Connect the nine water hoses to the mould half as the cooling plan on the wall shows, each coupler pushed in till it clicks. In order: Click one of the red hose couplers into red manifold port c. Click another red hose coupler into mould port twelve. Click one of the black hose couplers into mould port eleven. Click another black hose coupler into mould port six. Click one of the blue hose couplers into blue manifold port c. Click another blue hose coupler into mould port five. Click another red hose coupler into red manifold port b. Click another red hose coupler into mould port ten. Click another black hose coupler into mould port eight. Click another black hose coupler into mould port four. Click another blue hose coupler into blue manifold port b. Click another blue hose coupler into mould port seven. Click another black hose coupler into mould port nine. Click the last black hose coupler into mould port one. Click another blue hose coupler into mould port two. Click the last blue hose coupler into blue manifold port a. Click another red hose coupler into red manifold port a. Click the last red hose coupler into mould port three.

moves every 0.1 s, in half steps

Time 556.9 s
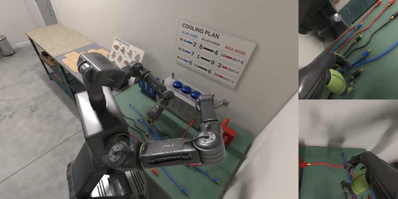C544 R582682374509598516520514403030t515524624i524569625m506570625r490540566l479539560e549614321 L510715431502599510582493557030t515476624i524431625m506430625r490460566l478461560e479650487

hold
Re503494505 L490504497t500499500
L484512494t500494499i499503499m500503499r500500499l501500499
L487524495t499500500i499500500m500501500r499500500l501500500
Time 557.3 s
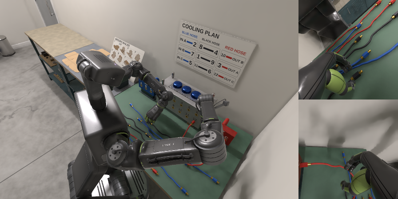C544 R582681374509598516520514403030t515524624i524569625m506570625r490540566l479539559e550612321 L509716430502599510582493557028t515474624i524431625m506431625r490460566l478461560e479650487

L490534497t500494498i500503499m500503499r500500499l500500499
L497530500t500501501i500500501m500501501r500500501l500500501
L497526500t501496500i500501500m500502500r501500500l500500499
L497522500t501491498i500503499m500504499r500500497l501500498
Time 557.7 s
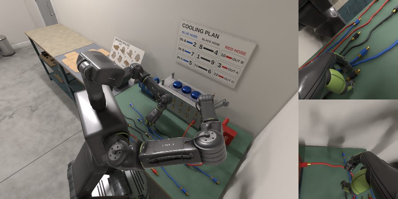C544 R582682374509598516520514403030t515524624i524569625m506570625r490540566l479539560e550613321 L508723430502600510582493557023t515471624i523433625m506433625r490460566l479461559e479654486

L498516501t500502500i501500500m500499500r500500501l501500500
L498510501i500499501r500500501l500500501
Lt499508502i500498501r500500502
Lt500503501
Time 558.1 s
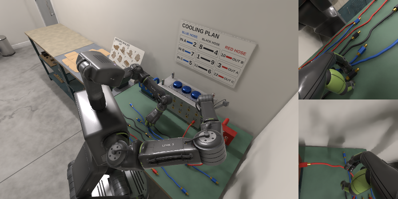C544 R582682374509598516520514403030t515524624i524569625m506570625r490540566l479539560e550613321 L508724430501600509582494558026t515474624i524432626m507433625r490460566l479461560e479655486

Lm500499501
hold
Lt500494500i500505500m500503501
Lm500504501
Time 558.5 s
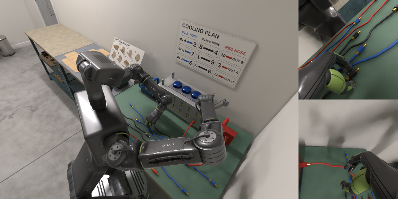C544 R582682374509598516520514403030t515524624i524569625m506570625r490540566l479539560e550613321 L508724430501600509582494557025t515473625i524433625m507433625r490460566l479461560e479655486

Lt500494500i500505500
Lt500495500i500506500m500505500
Lt500500499i500501500m500505500
Lm500506500
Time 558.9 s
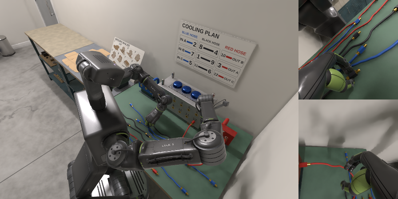C544 R582682373509598516520514403030t515524624i524569625m506570625r490540566l479539560e550613321 L508724429501600509582494557018t515469625i524437626m507435626r490460566l479461560e479655486

Lt500500499
Lm499506499
Lt500501500m499505500
Lt501494499i499505499m499502499
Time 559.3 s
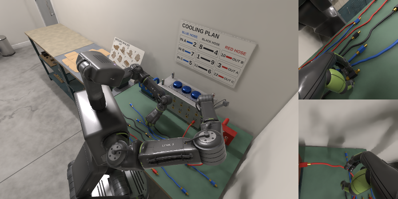C544 R582682374509598516520514403030t515524624i524569625m506570625r490540566l479539560e550613322 L508724430501600509582494557016t515471624i524437626m506442625r490460566l479461560e479655486

Lt502483495i499510497m500506497r500500497l500500498
Lt503473490i498515495m499510495l501500497
Lt503474489i498515494m499511494r500500497
Lt503474489i497515495m499512495r500500497l501499497
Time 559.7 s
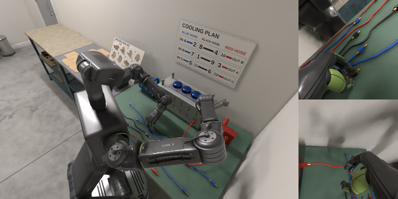C544 R582682374509598516520514403030t515524624i524569625m506570625r490540566l479539560e550613321 L508725430501600510582493557010t516466623i524439625m505443624r490460563l479461557e479655486

Lr500500497
Lr500500497l500500498
Lt503474489i498516494m500512494r500500497l500500498
hold
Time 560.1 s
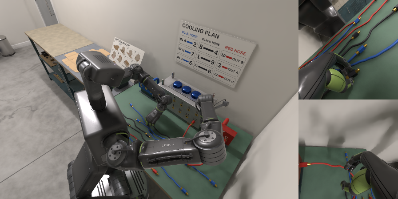C544 R582682374509598516520514403030t515524624i524569625m506570625r490540566l479539560e550613321 L508724430501600510582493557010t516466623i523439625m506443624r490460560l479460554e479655486

Lt503473489i498517494r500499497l500499498
hold
hold
Lm499513494r499499499l500499499
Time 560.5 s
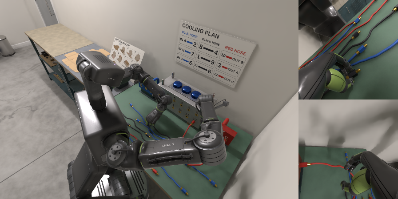C544 R582682374509598516520514403030t515524624i524569625m506570625r490540566l479539560e550613321 L508724430502600510582493557010t516466624i524440625m507443624r491459557l479459552e479655486

hold
hold
R485506510498506501500 L496488505t503472488r500499499l500499499
R471514521498514501500 L496470508
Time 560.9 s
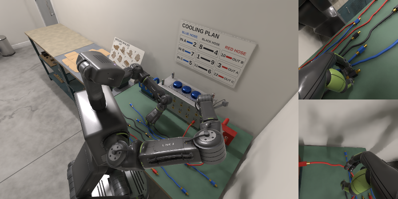C544 R581683375509598515516513402030t515524624i524569625m506570625r490540566l479539560e550613322 L508723430502599510582493557010t516466624i524440625m507444624r490458556l478458551e479654486

R459518531498520501500 L491450511
R448520537498524501500 L484436519
R437524542498528501500 L473430531500502500500
R430526549497532502500 L463434548
